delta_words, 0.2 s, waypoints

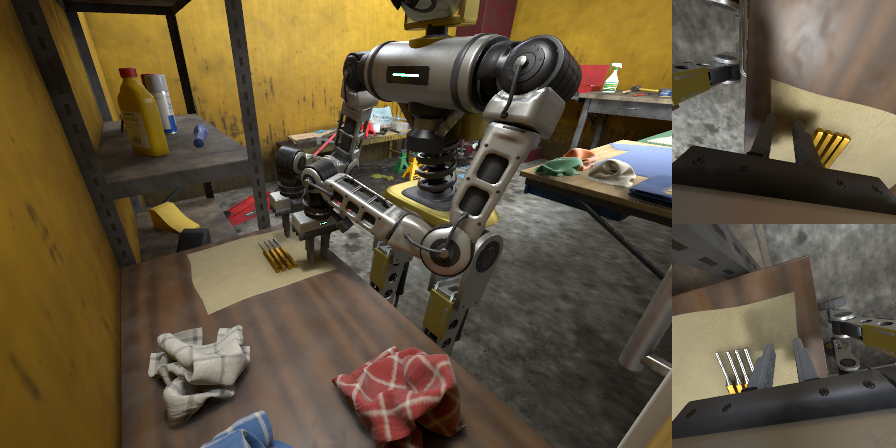R -128 427 781, -6 99 9, 86 1 50, 26. L -54 424 656, -8 99 12, -86 0 -50, 26. Base. Camera 1269, -1 46 89, 100 2 0

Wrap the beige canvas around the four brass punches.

R right 1 down 3 L right 1 down 4 away 1 B500500500
